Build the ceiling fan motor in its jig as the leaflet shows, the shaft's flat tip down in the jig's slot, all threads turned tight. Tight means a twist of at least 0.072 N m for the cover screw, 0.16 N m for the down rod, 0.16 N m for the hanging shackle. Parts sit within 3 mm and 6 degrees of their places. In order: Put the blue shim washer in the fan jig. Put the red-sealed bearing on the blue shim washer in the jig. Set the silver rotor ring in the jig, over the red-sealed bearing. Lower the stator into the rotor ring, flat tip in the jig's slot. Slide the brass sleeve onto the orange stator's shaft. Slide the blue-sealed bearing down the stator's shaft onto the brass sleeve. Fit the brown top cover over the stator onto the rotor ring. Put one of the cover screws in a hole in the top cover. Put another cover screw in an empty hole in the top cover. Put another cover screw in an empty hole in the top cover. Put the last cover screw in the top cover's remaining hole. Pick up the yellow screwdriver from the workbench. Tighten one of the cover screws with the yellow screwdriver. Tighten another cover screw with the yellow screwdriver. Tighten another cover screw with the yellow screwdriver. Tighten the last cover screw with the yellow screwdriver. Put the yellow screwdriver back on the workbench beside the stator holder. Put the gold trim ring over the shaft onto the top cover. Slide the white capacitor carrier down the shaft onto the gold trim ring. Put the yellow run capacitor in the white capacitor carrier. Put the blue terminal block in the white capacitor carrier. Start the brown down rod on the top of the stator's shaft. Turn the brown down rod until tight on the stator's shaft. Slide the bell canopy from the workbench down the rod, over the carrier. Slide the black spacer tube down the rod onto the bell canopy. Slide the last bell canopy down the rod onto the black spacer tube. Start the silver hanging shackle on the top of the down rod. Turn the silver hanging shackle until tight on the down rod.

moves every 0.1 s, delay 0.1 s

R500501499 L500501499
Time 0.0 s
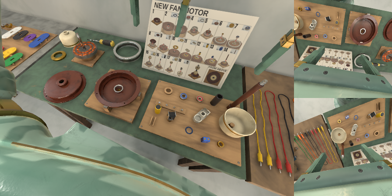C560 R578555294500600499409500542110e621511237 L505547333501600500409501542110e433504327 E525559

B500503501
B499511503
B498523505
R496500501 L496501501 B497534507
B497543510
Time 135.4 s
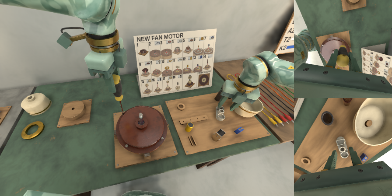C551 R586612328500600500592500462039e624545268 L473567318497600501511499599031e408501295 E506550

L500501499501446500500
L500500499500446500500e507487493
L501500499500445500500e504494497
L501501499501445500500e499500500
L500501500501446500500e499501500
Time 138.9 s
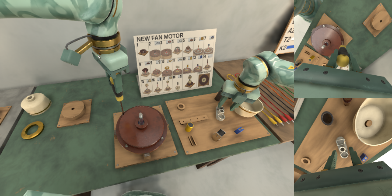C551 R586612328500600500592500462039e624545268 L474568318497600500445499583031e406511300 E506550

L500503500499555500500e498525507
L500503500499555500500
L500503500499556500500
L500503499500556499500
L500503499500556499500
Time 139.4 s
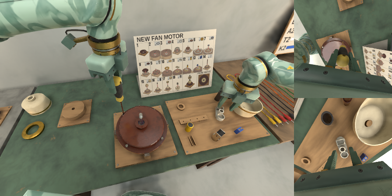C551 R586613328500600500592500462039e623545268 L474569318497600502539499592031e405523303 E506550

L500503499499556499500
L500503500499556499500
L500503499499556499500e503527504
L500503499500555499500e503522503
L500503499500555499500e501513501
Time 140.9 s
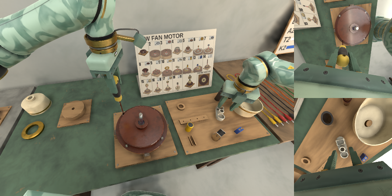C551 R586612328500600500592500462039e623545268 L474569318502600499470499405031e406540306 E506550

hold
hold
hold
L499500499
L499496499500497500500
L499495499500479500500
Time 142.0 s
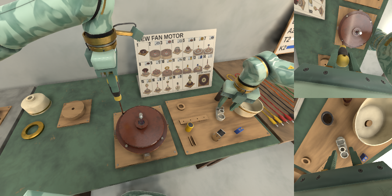C551 R586612328500600500592500462039e624545267 L474567318503600499527499404031e404532304 E506550

L499501500501445500500
L499501500500445500500
L499500499500446500500
L499500499500446501500
L500500499500445501500
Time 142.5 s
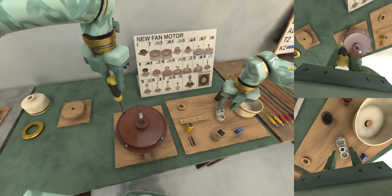C551 R586612328500600500592500462039e624545267 L473567318502600502595498469031e403521301 E506550

L500500499500445500500
L500500500501445500500
L499501499500445500500
L499500499500446500500
L500500499500446501500
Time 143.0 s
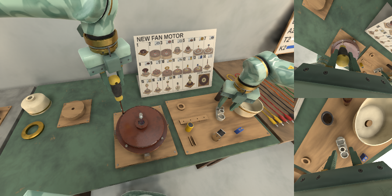C551 R586612328500600500592500462039e624545268 L473567318500600503571499570031e405508297 E506550

L500500499500445501500
L500501499501445500500
L500501499501446500500
L500500499500445500500
L500500500500445500500
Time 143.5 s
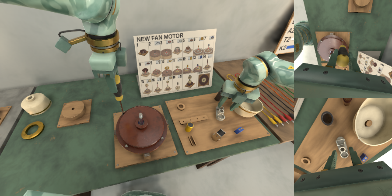C551 R586612328500600500592500462039e624545268 L474567318498600501481499598031e409497293 E506550

L500500500500445500500e508483491
L500500499500446501500e504492496
L500500499500446501500e500500500
L500501500501446500500e499501500
L500501500501446500500e498500499
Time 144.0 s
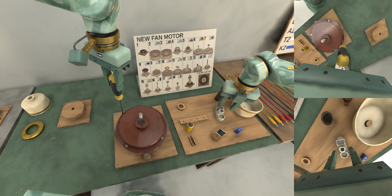C551 R586612328500600500592500462039e624545268 L474567318498600498408499539031e411494291 E506550

L501500499501445500500e496502500
L501501499500445500500e497501500
L500501500500445500500e498500499
L500500500501445500500
L500500499501445500500
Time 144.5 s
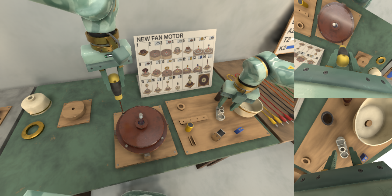C551 R586612328500600500592500462039e624545268 L474567318500600497412499453031e410494292 E506550

L500500499501449500500
L500500500500468500500
L499501500500487500500
L499501500
hold
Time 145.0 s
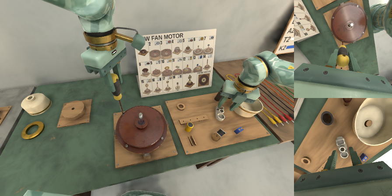C551 R586612328500600500592500462039e624545267 L474567318502600498463499407031e413488287 E506550

hold
hold
L501503499
L501505499
L500506499
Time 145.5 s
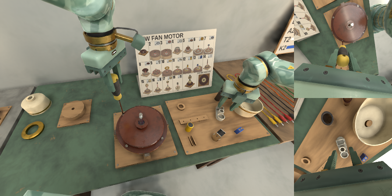C551 R586612328500600500592500462039e624545268 L474568318502600498462499407031e414488288 E506550

L500505499500504500500
L500504499500522500500
L500503499500542500500
L499503500499553500500
L499503500499555500500
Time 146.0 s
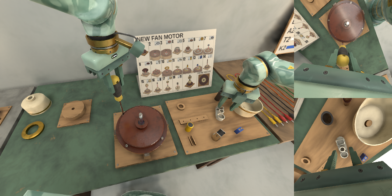C551 R586612328500600500592500462039e623545268 L474569318501600498437499422031e412491290 E506550

L499503499499555500500
L499503499500556500500
L499503499499556500500
L499503500499556499500
L499503499499555499500
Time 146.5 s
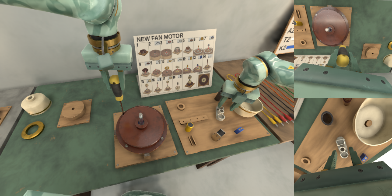C551 R586612328500600500592500462039e624545268 L474569318498600498400499510031e408502296 E506550

L499503499500555500500
L499503499500556500500
L499503500499556500500
L499503500499556500500
L500503500499555500500
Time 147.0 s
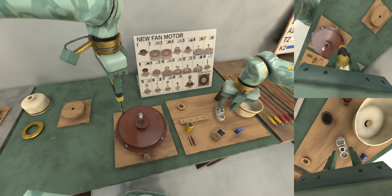C551 R586612328500600500592500462039e624545268 L474569318497600500453498588031e406512300 E506550

L500503499500555499500
L499503499500556499500e497527506
L499503499499556499500
L500503500499556500500
L500503500499555500500
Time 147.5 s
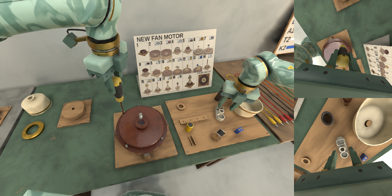C551 R586612328500600500592500462039e624545268 L474569318498600503548499588031e405524303 E506550

L500503499499556499500
L500503499499556499500
L500503499500555499500
L501503499500555499500
L501503499499556499500e500512501
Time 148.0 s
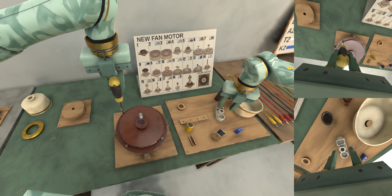C551 R586613328500600500592500462039e624545268 L473569318501600503600499499031e405537305 E506550

L500503499499556499500e499505500
L500503499499555499500e497501499
L500504499500555500500e500504500
L501504499500556500500e500502500
L500504499499556500500e500500500
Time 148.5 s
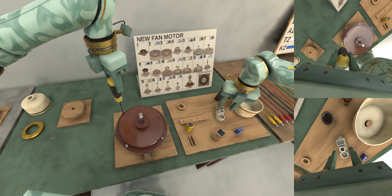C551 R586612328500600500592500462039e624545268 L474569318503600501562499422031e405538305 E506550

L500504499499555500500e501502501
L500504499499555500500e504510502
L500504499499552500500
L500504499500534499500
L499504499500514499500
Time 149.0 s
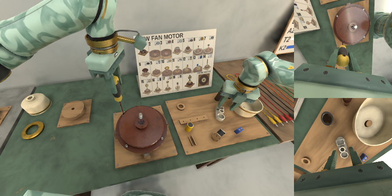C551 R586612328500600500592500462039e623545268 L474569318501600498471499404031e407540306 E506550

hold
hold
L501499500
L500496499500497500500
L500495499500478500500
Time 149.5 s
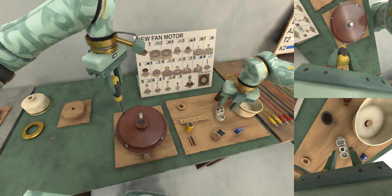C551 R586613328500600500592500462039e624545268 L474569318502600498459499409031e407541306 E506550

L500498499500458500500
L500500500500448500500
L499501500500446500500
L499500500500445500500
L500500499501445500500
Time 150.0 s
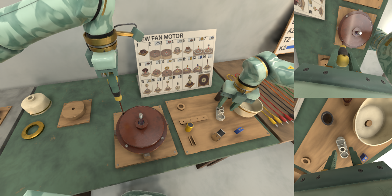C551 R586612328500600500592500462039e624545268 L474568318503600499536498407031e404531304 E506550

L500500499501446500500
L499501500500446500500
L499500500500445500500
L499500500500445501500
L500500499500445501500
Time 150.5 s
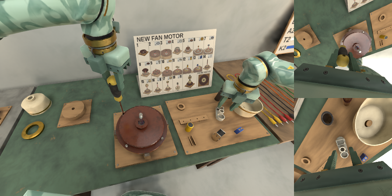C551 R586612328500600500592500462039e624545268 L474568318502600502595498469031e403522301 E506550

L500501499500445500500
L500500499501446500500
L499500499500446500500
L499500499500445500500
L500501499500445500500
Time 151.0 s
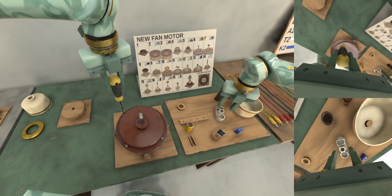C551 R586612328500600500592500462039e624545268 L474567318500600503578498562031e404511298 E506550

L500501499500445501500
L500500499500446501500
L500500499501446501500
L500500499501445500500
L500500499501445500500
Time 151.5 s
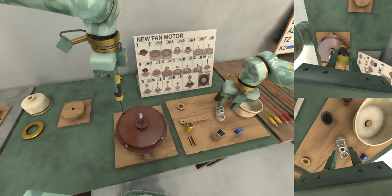C551 R586612328500600500592500462039e624545268 L474568318497600501491499600031e408500295 E506550

L500500500500445500500e507485492
L500500500500446500500e505491495
L500501500500446500500e501497498
L500500499501446500500e499501500
L500501499501445500500e498501500
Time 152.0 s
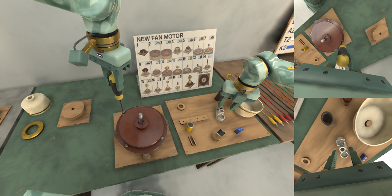C551 R586612328500600500592500462039e624545267 L474567318498600498412499547031e411493291 E506550

L501501499500445500500e498500499
L501501500500445500500e498501500
L500500500500446500500e497501499
L500500500501446500500e499495496
L500500499501445500500
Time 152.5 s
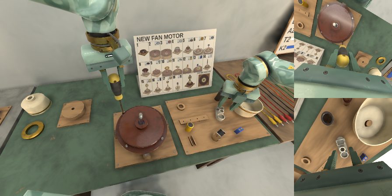C551 R586612328500600500592500462039e624545267 L474567318501600497417499444031e410494291 E506550

L500501499501448501500
L500501500500467500500
L500500500500488500500
L499500500
hold
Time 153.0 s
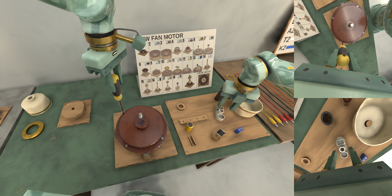C551 R586612328500600500592500462039e624545268 L474567318502600498462499407031e413489288 E506550

L500501499500500500500
hold
L500502500
L500504500
L500505499
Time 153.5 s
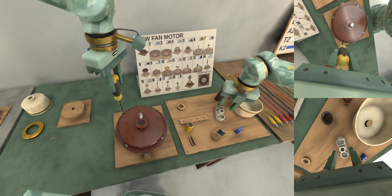C551 R586612328500600500592500462039e624545268 L474568318502600498462499407031e413489288 E506550

L500505499
L500504499500512500500
L500503499500533500500
L499503499500548500500
L499503500499554500500
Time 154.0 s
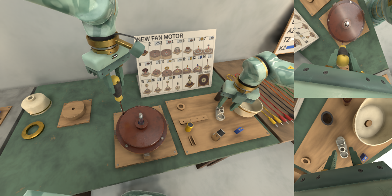C551 R586612328500600500592500462039e623545268 L474569318501600498430499429031e411494291 E506550

L499503499499556500500
L499503499499556500500
L499503499500555499500
L499503499499555499500
L499503499499556500500
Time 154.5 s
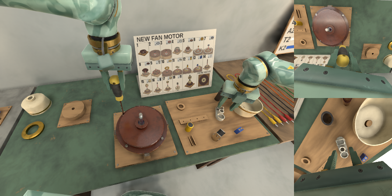C551 R586612328500600500592500462039e624545268 L474569318499600498400499509031e408502296 E506550

L499503500499556500500
L499503499499556500500
L499503499500555499500
L499503499500555499500
L500503500499556500500
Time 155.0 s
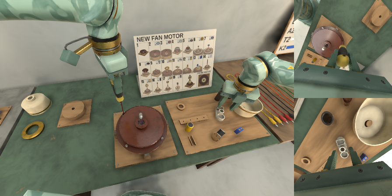C551 R586612328500600500592500462039e624545268 L474569318497600501462498592031e405514300 E506550

L500503500499556500500
L500503500499555500500
L499503499500555499500
L499503499500556499500e498526505
L500503500499556499500
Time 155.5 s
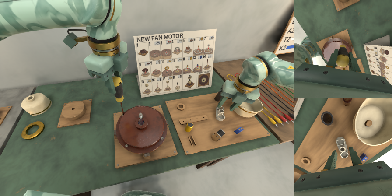C551 R586612328500600500592500462039e624545268 L474569318498600503548499588031e405522303 E506550

L500503500499556500500
L500503499500555499500
L500503499500555499500
L500503499499556499500
L501503500499556500500e502515502
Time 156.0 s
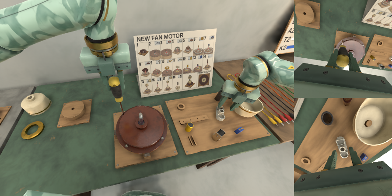C551 R586612328500600500592500462039e624545268 L474569318501600503600499509031e405534305 E506550

L500504499500556499500e498507499
L500504499500555499500e498505499
L500504499499555499500e500505500
L501504500499556500500e499501500
L500504499499556500500e500500500
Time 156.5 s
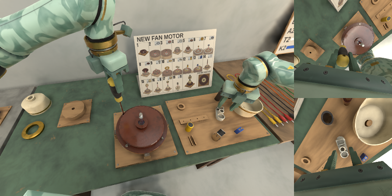C551 R586612328500600500592500462039e623545268 L474569318502600501554499416031e405538305 E506550

L500504499500555499500e500502500
L500504499500555500500e501506501
L500504499499555500500e504513502
L500504499499544500500
L500504499500523499500
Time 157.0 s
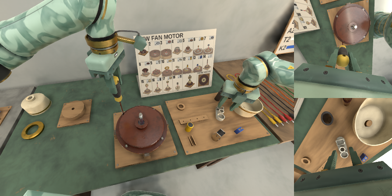C551 R586612328500600500592500462039e623545268 L474569318501600498465499406031e407541306 E506550

L499504499500507499500
hold
L500504500
L500502500
L500498499
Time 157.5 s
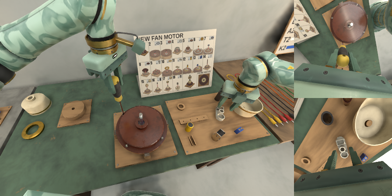C551 R586612328500600500592500462039e624545268 L474569318502600498459499409031e407542306 E506550

L500496499500488500500
L500496499500467500500
L500499499500452500500
L500500500500446500500
L499501500500445501500
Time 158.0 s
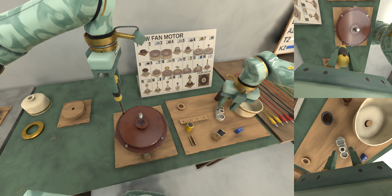C551 R586612328500600500592500462039e624545268 L474568318503600499518498402031e405534305 E506550

L499500500501445501500
L499500500501445500500
L500500499501445500500e496481495
L500501499500445500500
L500501499500445500500
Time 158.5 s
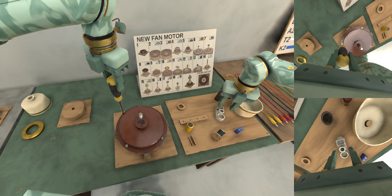C551 R586612328500600500592500462039e624545268 L474568318502600502592499461031e403524302 E506550

L499500500500445500500
L499500500500445500500
L500500499500445501500
L500500499500446501500
L500500499501445500500
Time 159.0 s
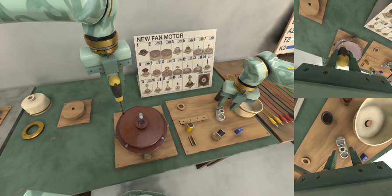C551 R586612328500600500592500462039e624545268 L474568318500600502588499548031e404515300 E506550

L499501499501445500500
L499501499500457500500
L500500499500478500500
L500500500
hold
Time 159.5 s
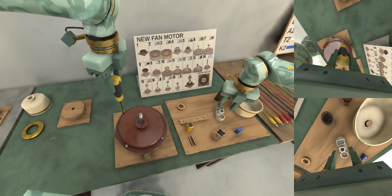C551 R586612328500600500592500462039e624545268 L474568318499600502537498593031e406506297 E506550

hold
L500503499
L500505499
L500506499
L500505499500503500500
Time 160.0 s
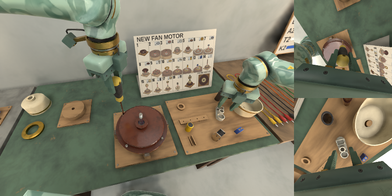C551 R586612328500600500592500462039e624545268 L474569318499600502538498593031e406507297 E506550

L500504499500520500500
L500504500499539500500
L499504500499549500500
L499504500499551500500
L499504499500551500500
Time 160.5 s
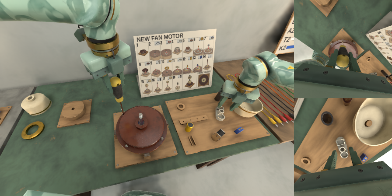C551 R586613328500600500592500462039e624545268 L474569318500600503585499553031e404514300 E506550

L500504499500547500500
L499504499499531500500
hold
hold
L500504499500501500500
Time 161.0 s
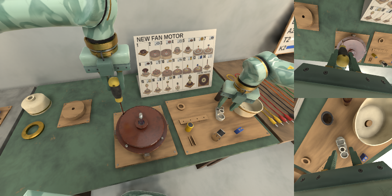C551 R586612328500600500592500462039e624545268 L474569318501600503599499511031e403520301 E506550

hold
hold
L500504499499524500500
L500504499499544500500
L500504499500536500500
hold
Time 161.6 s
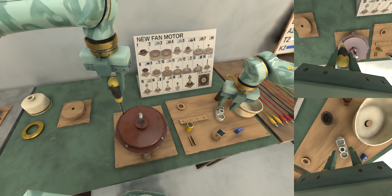C551 R586613328500600500592500462039e623545268 L474569318501600503598499482031e403523302 E506550

hold
hold
L500504500499499500500
L500502500499495500500
L499492499500486500500
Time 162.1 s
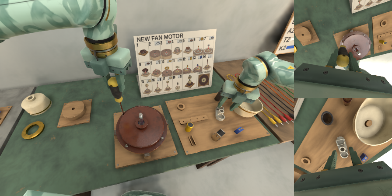C551 R586612328500600500592500462039e624545268 L474569318502600502596499471031e403524302 E506550

L499481499500476500500
L499473499500462500500
L500472499500451501500
L500473500501445501500
L500473499501444501500
